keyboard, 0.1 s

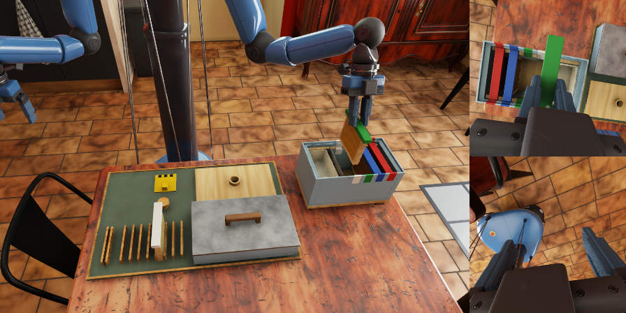R -666 641 802, 0 100 0, -100 0 8, 94. L 349 545 691, 4 91 -42, -99 -1 -11, 21. Base. Camera 843, 2 70 71, 100 -2 0

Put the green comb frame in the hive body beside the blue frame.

L> d14 f6 w5 x21
